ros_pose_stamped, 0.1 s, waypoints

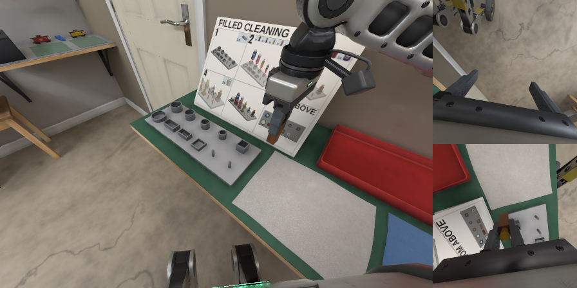R 358 -166 125, -1 -1 -100, -64 77 0, 19. L 272 419 135, 0 0 -100, 0 100 0, 110. Base. Head -5 48. Camera 119 -7 344, 67 -6 -74, -9 -100 0
right_pose: {position: {x: 0.3580, y: -0.1658, z: 0.1246}, orientation: {x: 0.340, y: -0.940, z: 0.004, w: 0.005}}
right_gripper: {position: 0.0193}
left_pose: {position: {x: 0.2723, y: 0.4186, z: 0.1351}, orientation: {x: 0.000, y: -1.000, z: 0.000, w: 0.000}}
left_gripper: {position: 0.1100}
base: {forward: 0.0000, left: 0.0000, turn_left: 0.000}
head: {pan: -0.086, tilt: 0.837}

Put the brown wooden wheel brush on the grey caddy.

right_pose: {position: {x: 0.3822, y: -0.1177, z: 0.1146}, orientation: {x: 0.369, y: -0.929, z: 0.000, w: 0.000}}
right_gripper: {position: 0.0146}
left_pose: {position: {x: 0.2718, y: 0.4184, z: 0.1359}, orientation: {x: 0.000, y: -1.000, z: 0.000, w: 0.000}}
head: {pan: -0.095, tilt: 0.835}
